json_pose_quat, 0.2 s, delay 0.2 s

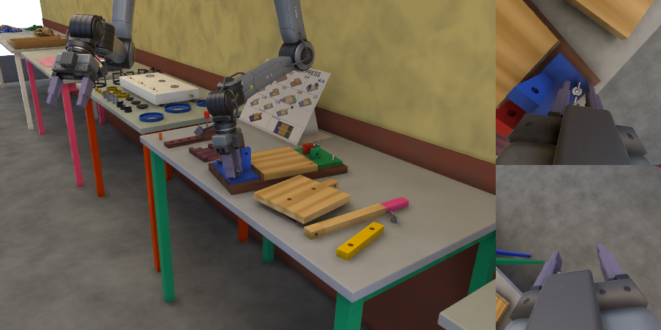R 591 -119 1134, 64 7 -77, 10 -99 -1, 70. L 303 206 877, 4 19 -98, 98 -20 0, 32. Base. Camera 1473 623 1407, -88 -28 -38, -30 95 0
{"right": {"position": [0.591, -0.119, 1.134], "rotation": [0.020, -0.939, -0.046, -0.340], "gripper": 0.070}, "left": {"position": [0.303, 0.206, 0.877], "rotation": [0.063, -0.771, -0.629, -0.075], "gripper": 0.032}, "base": [0.000, 0.000, 0.000]}

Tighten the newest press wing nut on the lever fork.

{"left": {"position": [0.303, 0.205, 0.877], "rotation": [0.057, -0.772, -0.630, -0.067], "gripper": 0.046}}
